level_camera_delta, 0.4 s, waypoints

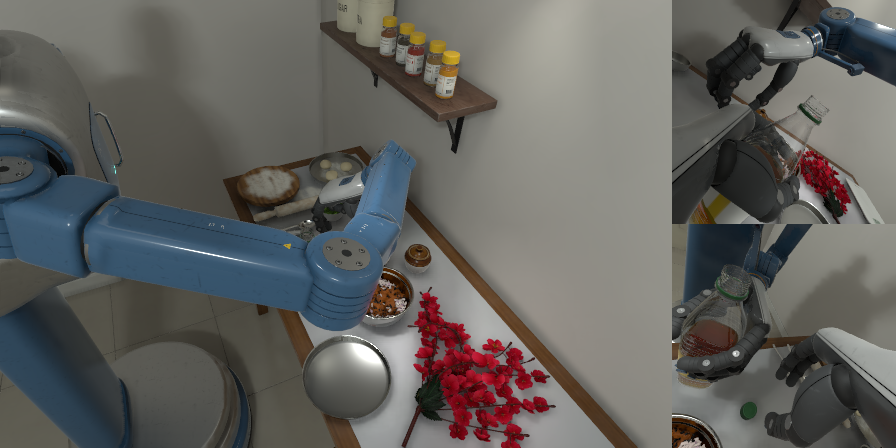R 12 801 853, 1 100 1, -92 0 40, 54, tips 21 29 177, 33 104 178, 9 104 177, -14 57 94, -30 55 85. L -38 806 694, 68 26 -69, -72 1 -70, 27, tips 25 -45 171, 29 -100 175, 5 -88 175, -17 -100 172, -40 -116 155. Camera 958, 0 67 74, 100 0 0

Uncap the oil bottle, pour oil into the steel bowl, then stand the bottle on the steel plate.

R511432467504505497501t500500500i501500500m500500500r500500500l500500499 L500500500499500501485t504464487i500517497m500510496r500505499l499505501
